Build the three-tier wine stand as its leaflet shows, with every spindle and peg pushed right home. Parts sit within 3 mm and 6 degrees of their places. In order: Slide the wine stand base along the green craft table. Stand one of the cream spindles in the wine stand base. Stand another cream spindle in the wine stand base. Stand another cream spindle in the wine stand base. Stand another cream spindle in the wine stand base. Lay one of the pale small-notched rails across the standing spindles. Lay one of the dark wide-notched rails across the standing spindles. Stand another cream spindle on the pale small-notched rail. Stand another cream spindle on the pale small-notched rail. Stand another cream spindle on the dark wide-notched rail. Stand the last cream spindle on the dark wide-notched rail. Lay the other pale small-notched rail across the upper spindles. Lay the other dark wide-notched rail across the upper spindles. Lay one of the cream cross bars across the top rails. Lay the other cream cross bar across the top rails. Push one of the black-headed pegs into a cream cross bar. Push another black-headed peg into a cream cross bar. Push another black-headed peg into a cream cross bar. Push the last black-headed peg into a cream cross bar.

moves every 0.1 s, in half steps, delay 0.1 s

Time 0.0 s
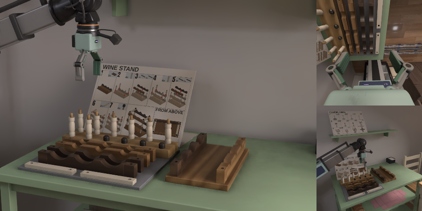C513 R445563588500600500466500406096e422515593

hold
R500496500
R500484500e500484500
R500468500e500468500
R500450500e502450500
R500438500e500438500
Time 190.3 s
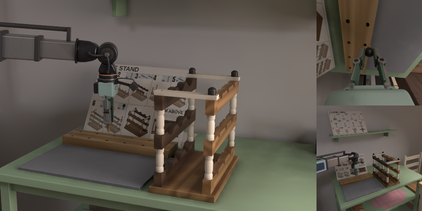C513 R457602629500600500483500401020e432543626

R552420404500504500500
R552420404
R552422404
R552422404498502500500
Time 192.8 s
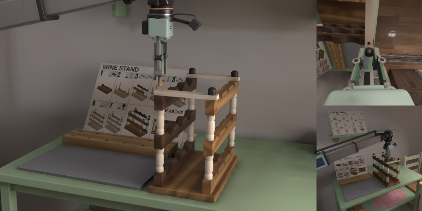C513 R498550552500600500475500403020e475498560

R506508501
R504512501
R502514500
R500520500
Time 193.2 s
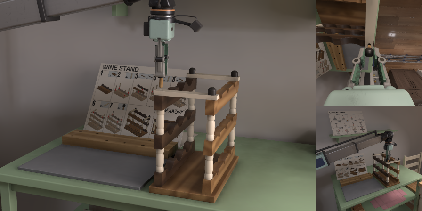C513 R499551552500600500475500403020e476500560

R500524500
R500528500
R500530500
R500530502
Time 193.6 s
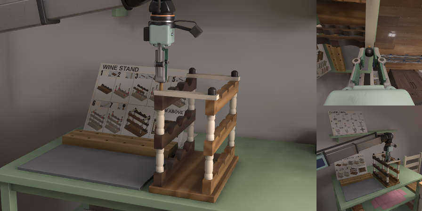C513 R499555552500600500475500403020e476502560

R500526502
R500520500
R500512500
hold
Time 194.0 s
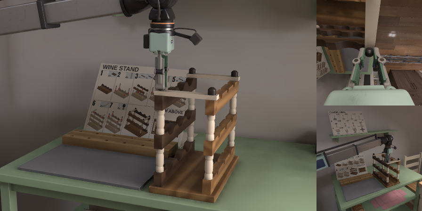C513 R499559552500600500475500403020e476507560

hold
R500504500500500500540
R500504500500500500540
R500504500500500500540
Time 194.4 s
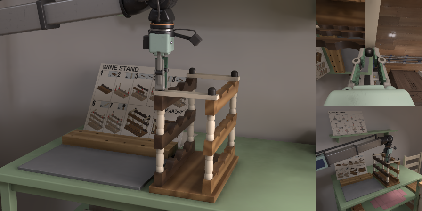C513 R499560552500600500475500403025e475507561

R500502500500500500540
R500500500500500500538
hold
hold
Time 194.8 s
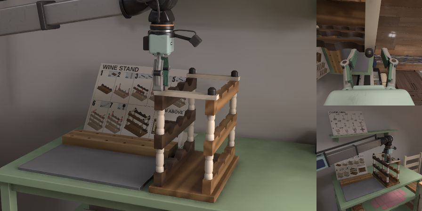C513 R499560552500600500475500403060e475507561

hold
hold
hold
R500490500
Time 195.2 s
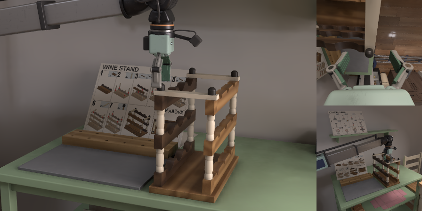C513 R499560552500600500475500403096e475507560

R500470500
R486446505
R462424511
R433416523
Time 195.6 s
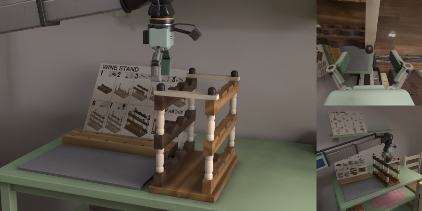C513 R498555553500600500475500403096e475504561

R406420530
R392430535
R388442536
R402464531
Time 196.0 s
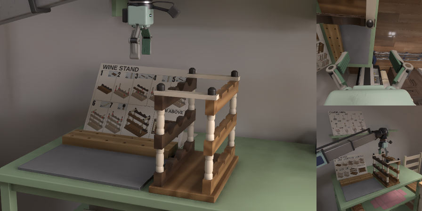C513 R483541558500600499475500403096e462492565

R428490524
R457510514
R482512508
hold
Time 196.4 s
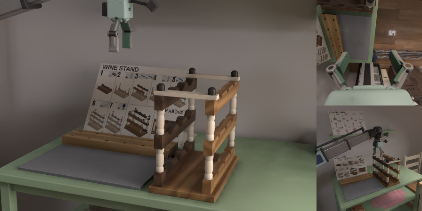C513 R471539562500600500475500403096e448489570

hold
R500500500
hold
hold
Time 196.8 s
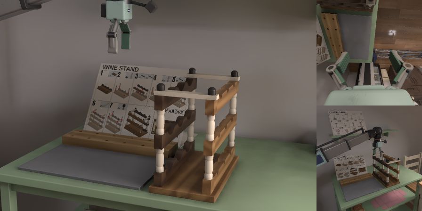C513 R470540562500600500475500403096e447490570

hold
hold
hold
hold
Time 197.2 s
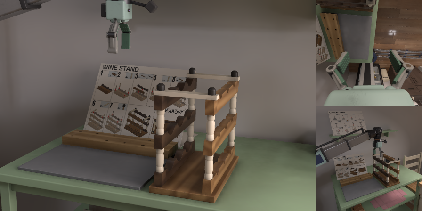C513 R470540562500600500475500403096e447490570

done
